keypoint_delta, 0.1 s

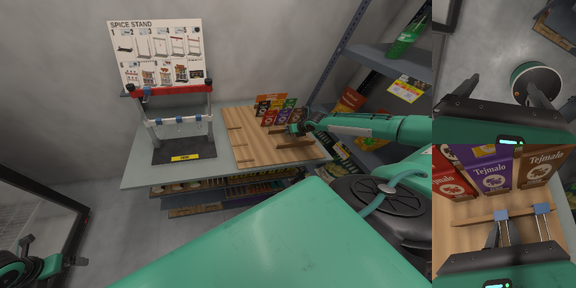R 430 595 610, -8 84 53, 99 0 15, 21. L -521 663 -6, 0 100 0, 90 0 43, 110. Base. Head -26 49. Camera 1487, 0 75 66, 100 0 0

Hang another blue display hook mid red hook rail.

R500500500521500503479501497 L500500500 E501500
